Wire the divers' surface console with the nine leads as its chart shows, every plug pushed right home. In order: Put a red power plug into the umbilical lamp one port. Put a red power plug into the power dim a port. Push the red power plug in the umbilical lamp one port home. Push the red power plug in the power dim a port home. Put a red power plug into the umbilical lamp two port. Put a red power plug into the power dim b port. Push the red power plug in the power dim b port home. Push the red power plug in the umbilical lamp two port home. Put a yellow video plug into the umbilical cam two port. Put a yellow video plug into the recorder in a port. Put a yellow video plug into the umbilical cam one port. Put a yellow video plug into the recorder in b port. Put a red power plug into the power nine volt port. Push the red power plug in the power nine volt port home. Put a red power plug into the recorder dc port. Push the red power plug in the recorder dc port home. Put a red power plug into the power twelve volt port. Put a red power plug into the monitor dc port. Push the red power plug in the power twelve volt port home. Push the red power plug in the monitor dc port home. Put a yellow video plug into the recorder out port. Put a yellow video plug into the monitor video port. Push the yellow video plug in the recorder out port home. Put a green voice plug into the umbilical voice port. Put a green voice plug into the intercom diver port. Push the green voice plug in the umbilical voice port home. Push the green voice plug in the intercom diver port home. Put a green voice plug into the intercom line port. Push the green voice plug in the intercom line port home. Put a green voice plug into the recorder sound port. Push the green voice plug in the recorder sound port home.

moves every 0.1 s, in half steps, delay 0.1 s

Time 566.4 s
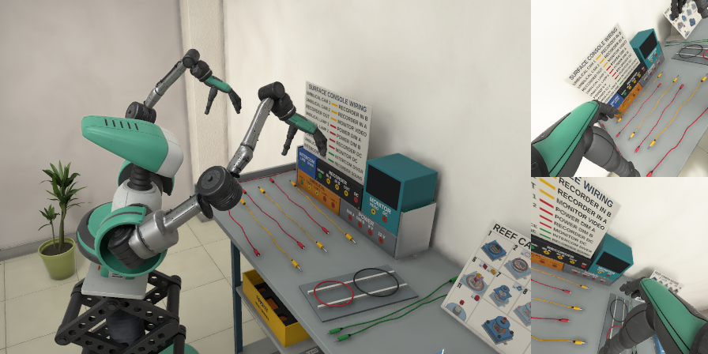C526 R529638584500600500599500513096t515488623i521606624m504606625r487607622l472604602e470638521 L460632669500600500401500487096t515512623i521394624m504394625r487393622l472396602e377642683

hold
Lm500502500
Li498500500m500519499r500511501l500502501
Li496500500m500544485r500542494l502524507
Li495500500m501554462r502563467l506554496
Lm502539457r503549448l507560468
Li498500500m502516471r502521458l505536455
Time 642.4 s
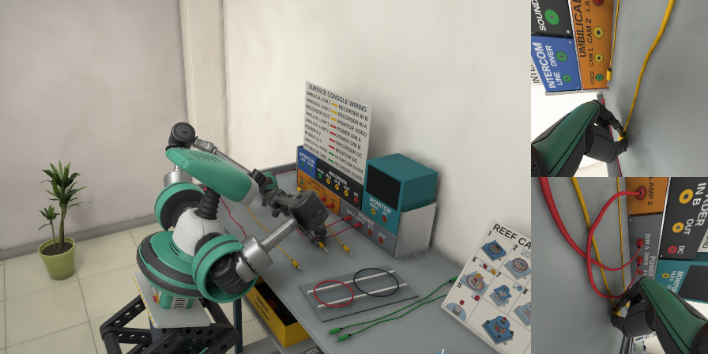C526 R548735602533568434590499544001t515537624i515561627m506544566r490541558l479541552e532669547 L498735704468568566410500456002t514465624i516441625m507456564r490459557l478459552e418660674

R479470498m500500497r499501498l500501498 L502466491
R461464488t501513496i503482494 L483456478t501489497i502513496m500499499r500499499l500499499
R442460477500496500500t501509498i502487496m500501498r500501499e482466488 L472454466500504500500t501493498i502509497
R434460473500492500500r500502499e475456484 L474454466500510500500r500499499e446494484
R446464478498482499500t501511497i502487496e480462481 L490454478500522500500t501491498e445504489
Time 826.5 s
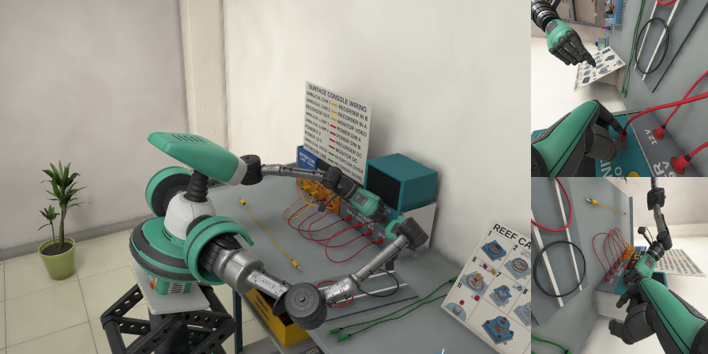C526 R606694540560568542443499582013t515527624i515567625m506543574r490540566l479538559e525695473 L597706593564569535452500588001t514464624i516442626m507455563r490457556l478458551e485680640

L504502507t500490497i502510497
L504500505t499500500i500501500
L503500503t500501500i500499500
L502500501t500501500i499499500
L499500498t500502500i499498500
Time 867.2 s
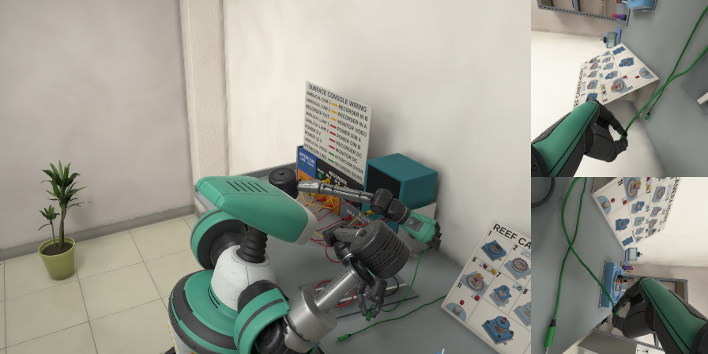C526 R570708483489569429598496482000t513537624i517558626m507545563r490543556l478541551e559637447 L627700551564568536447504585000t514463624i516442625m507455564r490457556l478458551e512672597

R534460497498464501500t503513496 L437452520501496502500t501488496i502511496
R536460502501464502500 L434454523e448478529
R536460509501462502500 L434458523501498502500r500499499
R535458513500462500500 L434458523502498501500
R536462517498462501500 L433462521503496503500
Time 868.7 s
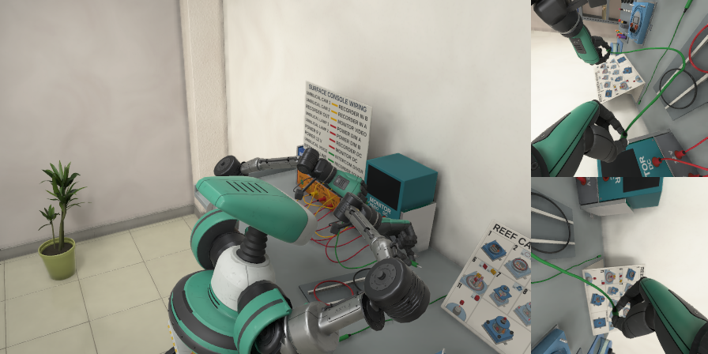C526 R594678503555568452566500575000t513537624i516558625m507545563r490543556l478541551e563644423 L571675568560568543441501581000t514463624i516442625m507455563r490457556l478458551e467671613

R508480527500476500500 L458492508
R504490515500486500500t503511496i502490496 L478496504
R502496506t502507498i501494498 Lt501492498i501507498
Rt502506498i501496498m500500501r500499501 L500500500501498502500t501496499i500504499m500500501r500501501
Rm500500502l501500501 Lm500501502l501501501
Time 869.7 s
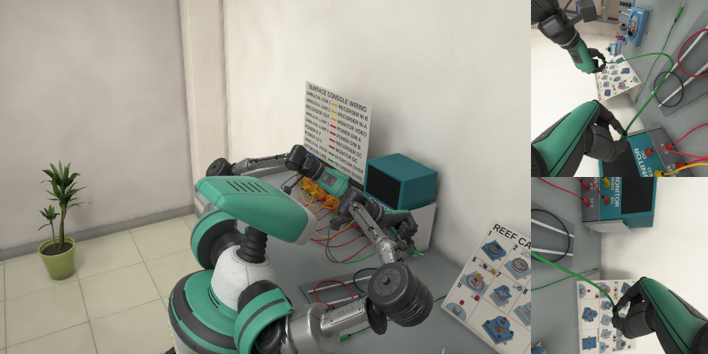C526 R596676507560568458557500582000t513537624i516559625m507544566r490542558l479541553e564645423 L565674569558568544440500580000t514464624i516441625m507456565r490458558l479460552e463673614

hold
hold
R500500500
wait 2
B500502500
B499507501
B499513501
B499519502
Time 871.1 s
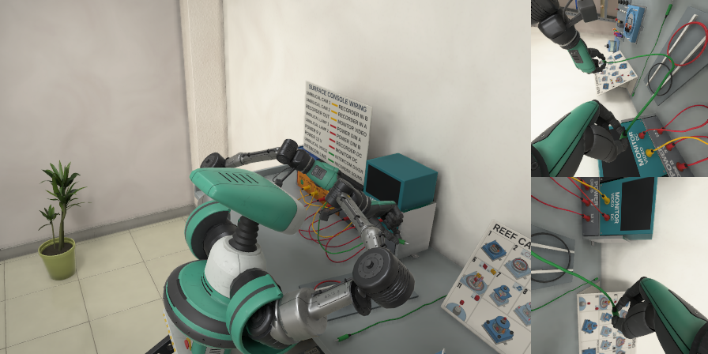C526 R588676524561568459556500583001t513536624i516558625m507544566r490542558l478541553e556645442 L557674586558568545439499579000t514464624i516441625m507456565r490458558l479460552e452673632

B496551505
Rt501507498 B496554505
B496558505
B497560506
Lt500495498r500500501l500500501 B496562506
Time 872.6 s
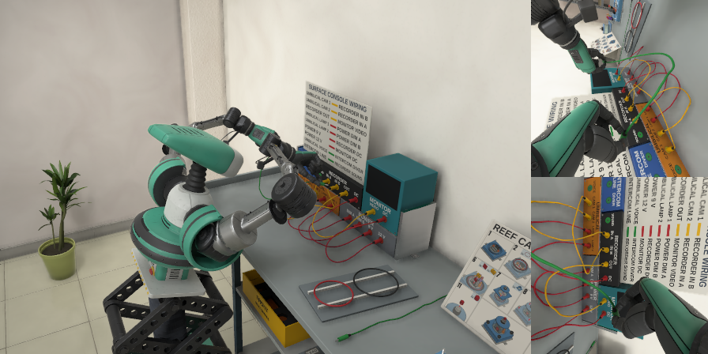C526 R542676613563568462551500586000t513536624i516558625m507544566r490542558l478541553e516645529 L507674673555568548434500575000t513464623i516441625m507456565r490458559l478460553e401673712

B497539503
B498533503
B498527503
B499521502
B499515501
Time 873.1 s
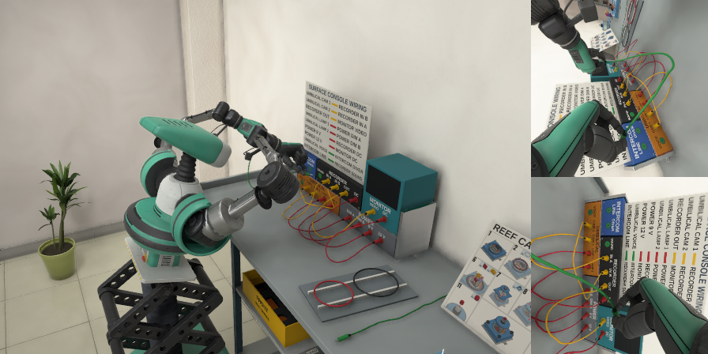C526 R532676631564568463550500586000t513536624i516558625m507544566r490542558l478541553e508645545 L497674690555568549433500575000t513464623i516441625m507456565r490458559l478460553e391673726

B500508501
hold
hold
hold
hold
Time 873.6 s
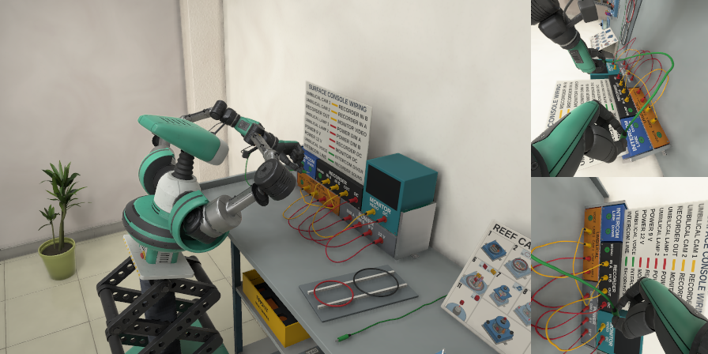C526 R531676633564568463550500587000t513536624i516558625m507544566r490542558l478541553e507645547 L496674692554568549433500575000t513464623i516441625m507456565r490458559l478460553e390673728

hold
hold
hold
hold
R498506507499490498500e512514497 L507512504500502500500
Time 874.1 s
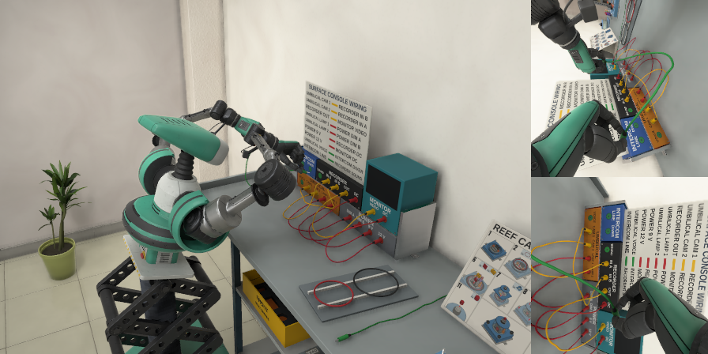C526 R531676633564568463550500587000t513536624i516558625m507544566r490542558l478541553e507645547 L496674692554568549433500575000t513464623i516441625m507456565r490458559l478460553e390673728

R498514515499480496500e521530494 L515526508500504500500
R500522521500472494500e520532488 L527544513499506502500
R498526523500468494500 L536558517499508502500
R497524526500464494500 L539562520498508501500
R497524526500464494500t502508498 L539566522498508501500
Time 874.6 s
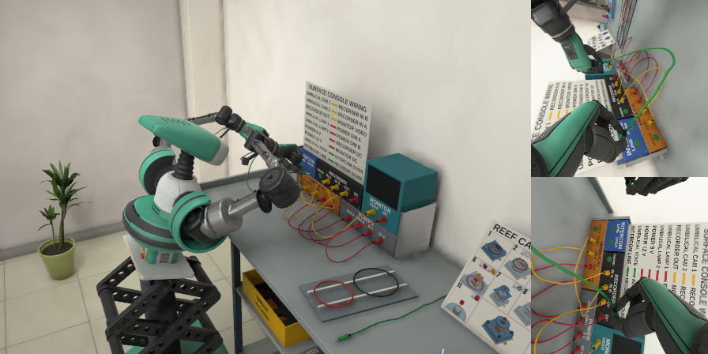C526 R531680638573565478530498595000t513536624i516558625m507544566r490542558l478541553e511652543 L502684695556569546437499578000t513464623i516441625m507456565r490458559l478460553e391676729

R499526525500464492500t502507498i501496499 L539566522499510502500
R499528527498462492500 L539566520499510502500
R501526527498462494500t502507498i501494499 L539566520498510501500
R501526525500464494500t502508498i501493498l500500499 L539566520498508501500
R501526525500464494500t502509497i501491497m500500498r500500499e506526477 L537566521499508502500e524508504
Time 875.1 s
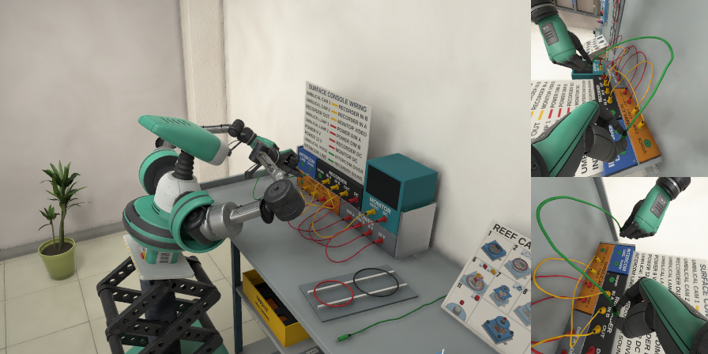C526 R531687647580560504496499600000t513537624i516559626m507545566r490542558l478541553e514660538 L513702700558571540444500583000t513464623i516441625m507456565r490458559l478460553e396681730

R503528524500462492500t502511497i501490497r500501498l500500498e505526480 L536564519499508502500e524506504
R507526523500462494500t502512496i501489496e504528478 L532562516498508501500e523510502
R512528520500464494500t502513496i501488496m500500499e504528476 L527562515498508501500t500496499i501506498
R519526515502464493500i502488496l500501499 L525562516499508502500
R525524514503464495500 L525556514500508500500
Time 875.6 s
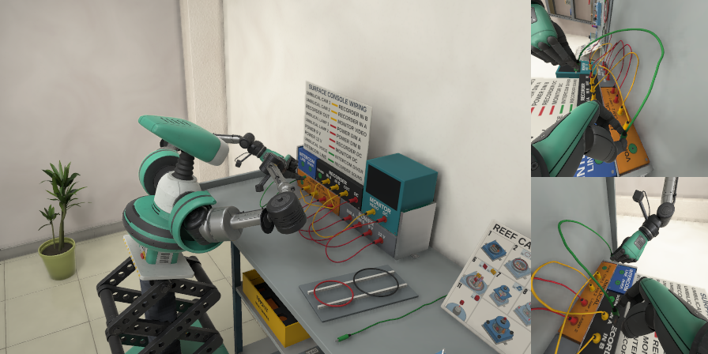C526 R533694654579554530464500593000t512537624i516558625m507545564r490543556l478541551e515667533 L521719705560573534450500587000t513464624i516442625m507456565r490458559l478460553e402684730

R530524512503466495500 L524544512500506500500
R535520513503472495500 L525528514500504500500
R533514514503482497500t503511497i501491497m500501499r499500499 L525514514
R529508515t503507498i500495498 L522506512
R517502510t503506498m500500501r500500501l501499501
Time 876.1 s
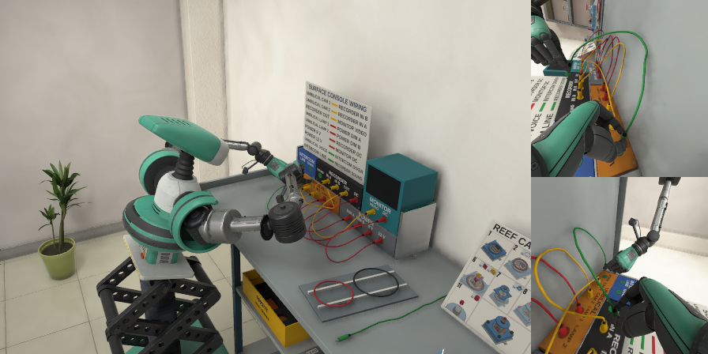C526 R541699658571550550443500582000t512537624i516558625m507545563r490543556l478542551e516671532 L528728709560573532453500588000t513464624i516442625m507456565r490458559l478460553e408686730

Rr500499502l501499502
Ri501495499m500499502 L499498498
hold
L500500500
R500500500
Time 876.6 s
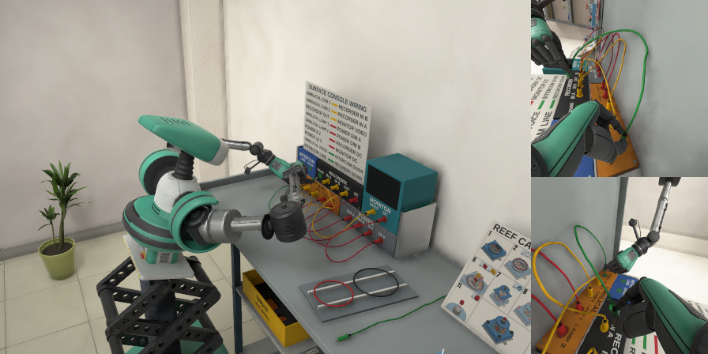C526 R542699659571550550443500582000t513537624i516559626m507544565r490542558l478541552e516671532 L529728709561573532453500588000t513464624i516442625m507456565r490458559l478460553e409686730

L501498502500498500500
L505498503500494500500
L507498502501492498500
L509498502501490498500
L507498502501492498500
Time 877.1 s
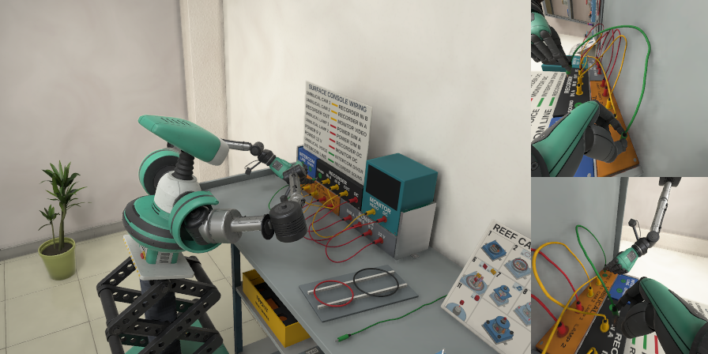C526 R542699659571550550443500582000t513537624i516559626m507544565r490542558l478541552e516671532 L530728710560572535450500586000t513464624i516442625m507456565r490458559l478460553e409686730

hold
hold
Rt501505499i501494498m500500501r500500501l501500501
hold
L500498500
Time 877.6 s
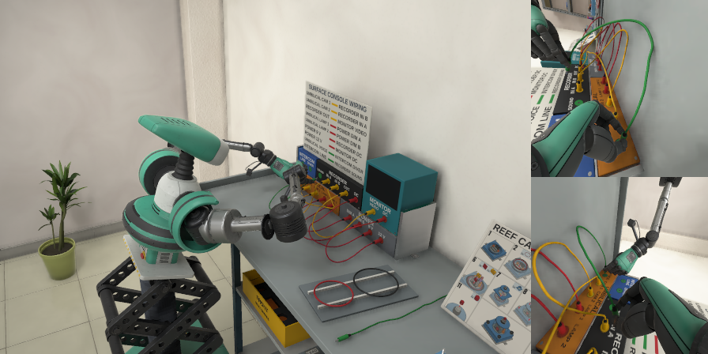C526 R542699659571550550443500582000t513537624i516559626m507544565r490542558l479541553e516671532 L531728710559572537447500585000t513464624i516442625m507456565r490458559l478460553e410686730

hold
L504498501t501495499i500504499
L507498504502502499500
L507498504
L505500503500500500500
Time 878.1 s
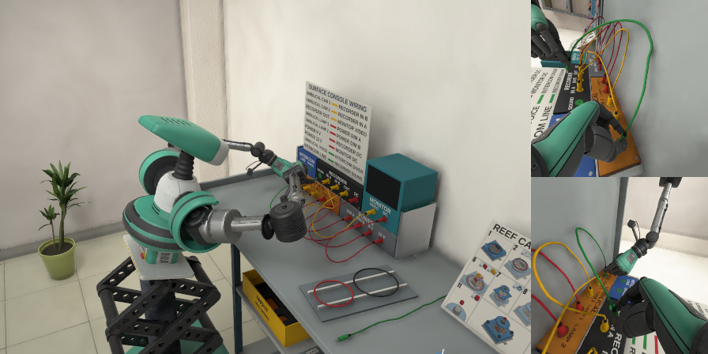C526 R542699659571550550443500582000t513536624i516559625m507544566r490542559l479541553e516671532 L532728711560571537448499585000t513464624i516442625m507456565r490458559l478460553e411686730

hold
L500500500t501494498i501506498
Lt501493498i501507498r500500499l500499499
Lt501494498i501506498m500499499
Lt501495499i501505499m500499500
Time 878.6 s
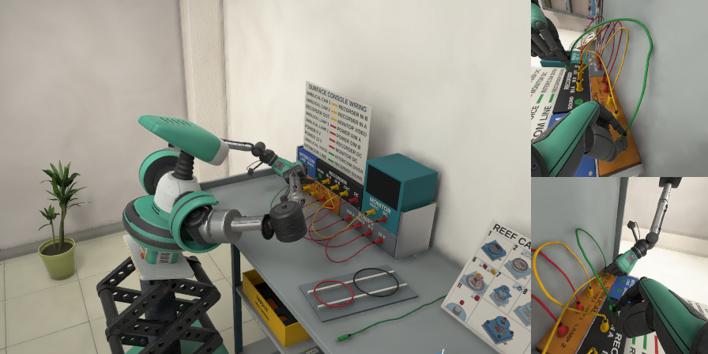C526 R542699659571550550443500582000t513536624i516559625m507544566r490542559l479541553e516671532 L533728711560572537448500585000t514464624i516442625m507456565r490458558l478459553e411686730

L501498502t500493498i501507498
L503498503t500492498i501508498m500500499r500499499l501500499
L503500503500502500500i501509497
L505500503t501489497i502510497m500500498r499499498
Rt501507498 L505500505t501487496i502512496
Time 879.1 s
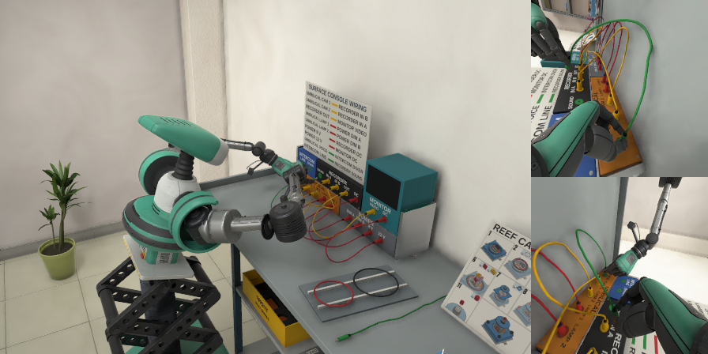C526 R542699659571550550443500582000t513536624i516559625m507544566r490542559l479541553e516671532 L533728711560572536449500586000t514464624i516443625m507455564r490457557l479459552e411686730

L505500505t501485495i502513495
L505500505t501483494i502515494l500500499
Lt502482493i503517493
Lt502481492
hold
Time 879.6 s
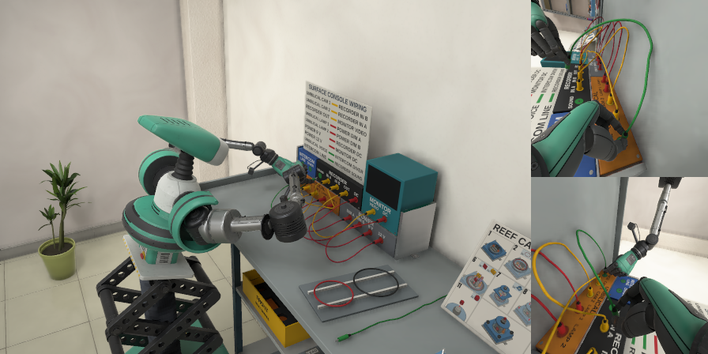C526 R542699659571550550443500582000t513537624i516559625m507544566r490542559l479541553e516671532 L533728711560572536449499586000t514462624i518443625m507455563r489457556l478459551e412686730

hold
hold
L505500503
L507498504498496501500
L507498504499494502500
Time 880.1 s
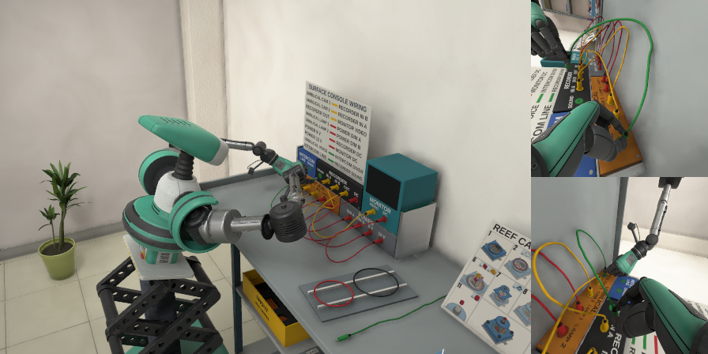C526 R542699659571550550443500582000t513537624i516559625m507544566r490542559l479541553e516671532 L533728711559572536448500585000t514462623i518443625m507455563r489457556l478459551e412686730

L507498504499494502500
L505500503t503483494i501518492
L505498503500498500500
Le504492499
hold
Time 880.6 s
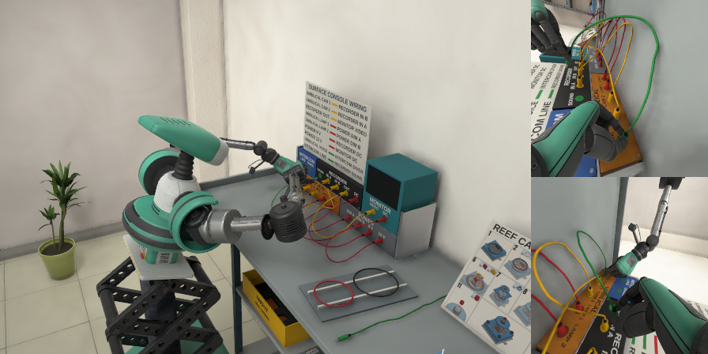C526 R542699659571550550443500582000t513537624i516559625m507544566r490542559l479541553e516671532 L534727712557573538445500584000t513457622i517448623m507455563r489457556l478459551e413685729

Lt503493498i501507498
Lt502499500i500501500m500500501r500501501l500500501
Lt502501502i499493502m499501511r501503510l501502509
Lt502508502i499492502m499501508r500502507l501502506
Lt502514501i499488501
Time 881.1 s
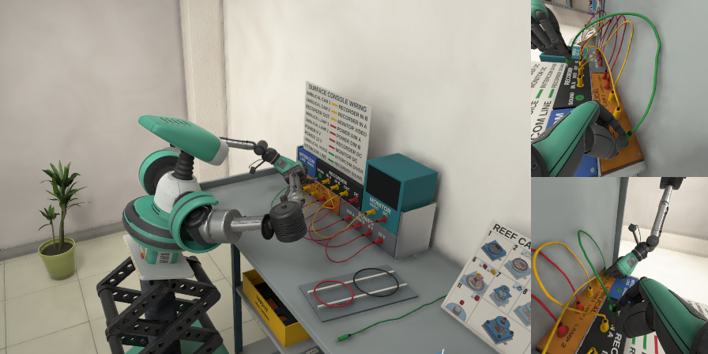C526 R542699659571550550443500582000t513537624i516559625m507544566r490542559l479541553e516671532 L535727712557573538445500584000t514459624i516442625m506457571r490460563l479461557e413684729

L500502500t502517500i499491500m500500502r500500502l500500502
Lt500510500m500500502
Lt500503500m500500502r500500502
Lt500499500
Lm500500501r500500501
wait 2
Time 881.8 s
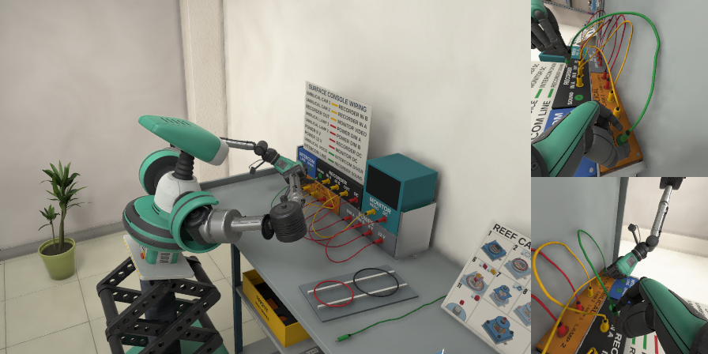C526 R542699659571550550443500582000t513537624i516559625m507544566r490542559l479541553e516671532 L535728712557573538445500584013t515473624i515433625m506456574r490460566l478461559e413684729

hold
L498500499
L490498494500502500500
L483498490501506498500
L478496490501508498500
L476496490501508498500
L478496490501508498500
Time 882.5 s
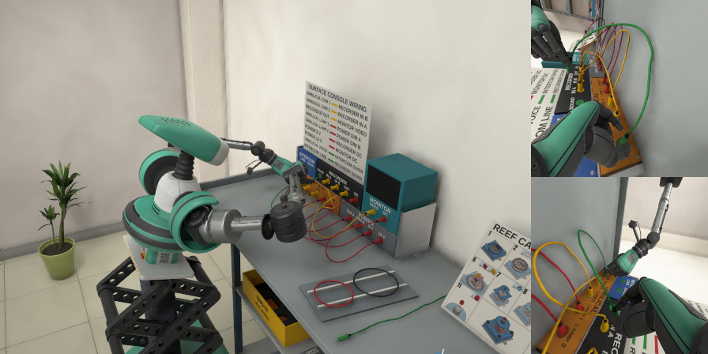C526 R542699659571550550443500582000t513537624i516559625m507544566r490542559l479541553e516671532 L530727710560572535450500586013t515473624i515433625m506456574r490460566l478461559e409685730

L480498489501508498500
L488498493
L495500497500502500500
hold
hold
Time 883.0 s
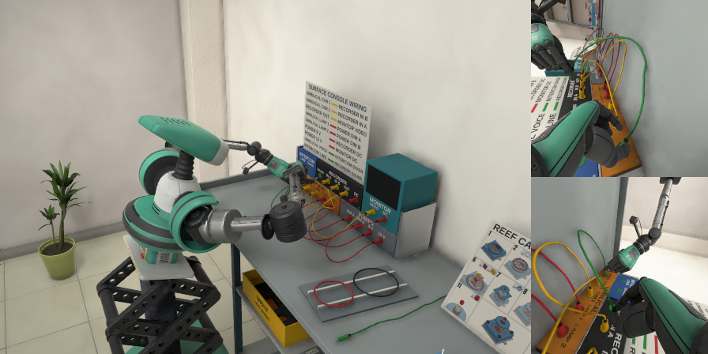C526 R542699659571550550443500582000t513537624i516559625m507544566r490542559l479541553e516671532 L528727708562571534453500588013t515473624i515433625m506456574r490460566l478461559e406686730

L505504505
L508508508
L510512507
L510510507
L506506507
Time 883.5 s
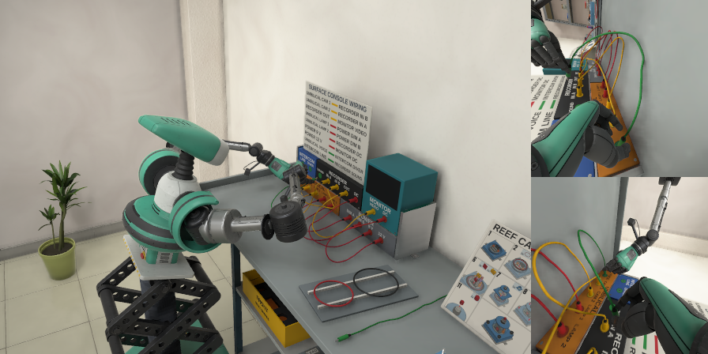C526 R542699659571550550443500582000t513537624i516559625m507544566r490542559l479541553e516671532 L530729710562571533453500588013t515473624i515433625m506456574r490460566l478461559e408687730

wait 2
Lt500498500i500502500
Lt500496500i500504500
Li500504500
Lt499497500i500504500
Lt499497500i500505500
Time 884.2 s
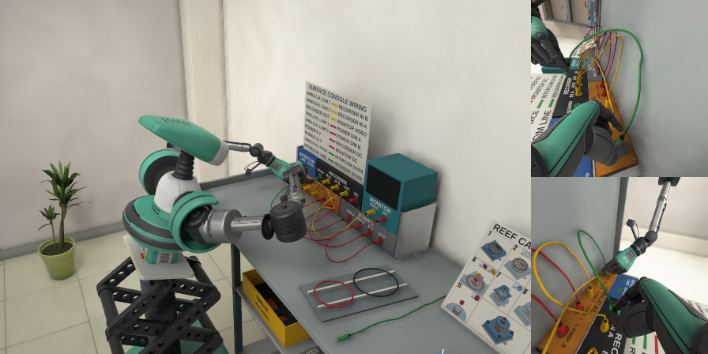C526 R542699659571550550443500582000t513537624i516559625m507544566r490542559l479541553e516671532 L530729710562571534453500588008t515470624i515437625m506456574r490460566l478461559e408687730

Lt500497500
Lt500497500i500505500
Lt500497500i500505500
Lt500497500i501505500
Lt500497501i500501500
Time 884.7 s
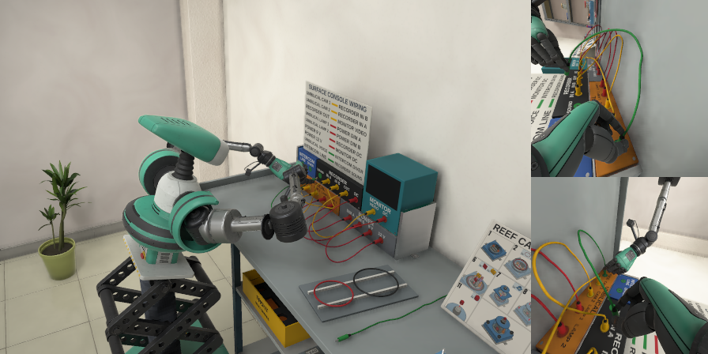C526 R542699659571550550443500582000t513537624i516559625m507544566r490542559l479541553e516671532 L530729710562571534453500588000t515465624i516443626m506456574r490460566l478461559e408687730

Lt500496500
Lt500495500
Lt500497499i501507498
Lt501494497i502512496m500500497r500500498l500500499
Lt501490496i503515495r500500497l501500497
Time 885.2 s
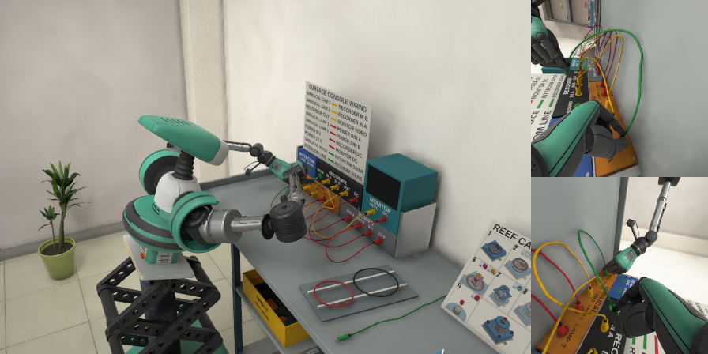C526 R542699659571550550443500582000t513537624i516559625m507544566r490542559l479541553e516671532 L530729710562571534453500588000t515462625i516444626m506456574r490460566l478461559e408687730

L506496500t501488496m500500497r500500497
L511494503m500500497r500500497l501499497
L514494506m500500497r500500497
L518496512m500500497r500500497l500500498
L521496515m500500497r500500497l500500498
